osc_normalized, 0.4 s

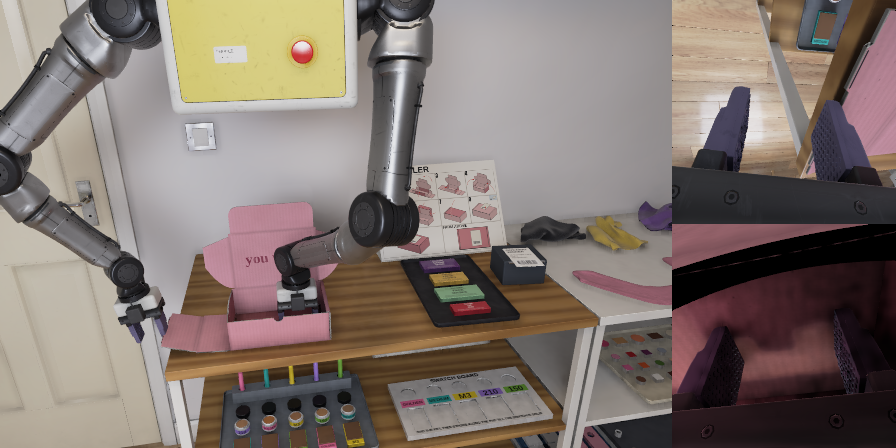R 149 -9 15, 0 0 -100, 11 -99 0, 69. L 109 342 27, 2 -19 -98, 10 -98 19, 48. Base. Camera -875 -98 677, 93 -1 -37, -2 -100 -3

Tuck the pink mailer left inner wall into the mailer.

[0.000, 0.000, 0.000, 0.000, 0.000, 0.000, -0.49, 0.015, -0.136, 0.110, -0.323, -0.034, 0.000, -0.06, 0.000, 0.000, 0.000]
